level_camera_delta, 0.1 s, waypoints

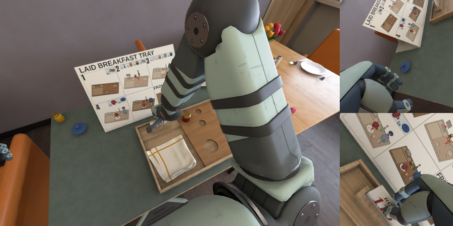R -51 540 361, 2 100 0, -50 1 87, 0, tips 13 29 105, 18 41 105, 3 41 105, -10 39 103. L -464 402 124, 0 100 0, -23 0 -97, 28, tips 13 -19 104, 17 -60 105, 3 -60 105, -11 -60 102. Base. Head -26 53. Camera 604, 0 80 60, 100 0 0

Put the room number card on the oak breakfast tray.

R500500500500499500502t500499500i500501501m500501500r500502500 L500500500500500500501t500501501i500499501m500500500r500500500 B500500500
